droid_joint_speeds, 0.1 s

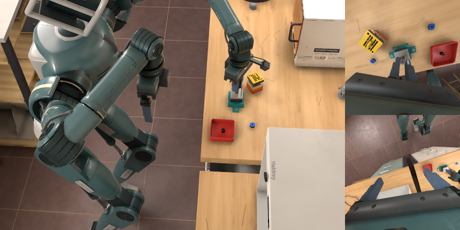R joints 148 49 -105 108 -44 106 -119, 320 -206 372, 0 0 -100, 0 100 0, 110. L joints 104 27 -113 85 -75 75 32, 513 126 80, 0 0 -100, -38 -92 1, 14. Torso joints 374. Base. Camera 586 -1044 1448, -15 59 -79, 98 20 -4

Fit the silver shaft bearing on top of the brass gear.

[-0.01, -0.01, -0.01, -0.02, -0.01, 0.00, -0.01, 0.00, -0.02, -0.02, -0.07, -0.03, 0.01, -0.07, 0.92, 1.00, 0.000, 0.000, 0.000, 0.00]
